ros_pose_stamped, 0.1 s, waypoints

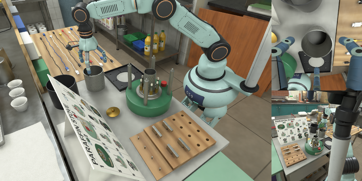R 538 -303 149, -1 1 -100, -57 -82 0, 124, tips 0 -70 147, 60 35 146, -60 35 147. Base. Camera 789 478 627, -43 -64 -64, -83 56 0
pose: {position: {x: 0.5383, y: -0.3035, z: 0.1486}, orientation: {x: -0.955, y: 0.298, z: 0.007, w: 0.002}}
gripper: {position: 0.1237}
thumb: {thumb_x: 0.0000, thumb_y: -0.0702, thumb_z: 0.1467}
index: {index_x: 0.0604, index_y: 0.0349, index_z: 0.1465}
middle: {middle_x: -0.0604, middle_y: 0.0348, middle_z: 0.1467}
base: {forward: 0.0000, left: 0.0000, turn_left: 0.000}

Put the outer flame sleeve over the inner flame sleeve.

pose: {position: {x: 0.5400, y: -0.3046, z: 0.1406}, orientation: {x: -0.953, y: 0.302, z: 0.000, w: 0.002}}
thumb: {thumb_x: 0.0000, thumb_y: -0.0699, thumb_z: 0.1460}
index: {index_x: 0.0610, index_y: 0.0348, index_z: 0.1467}
middle: {middle_x: -0.0608, middle_y: 0.0349, middle_z: 0.1466}
base: {forward: 0.0001, left: 0.0001, turn_left: 0.000}
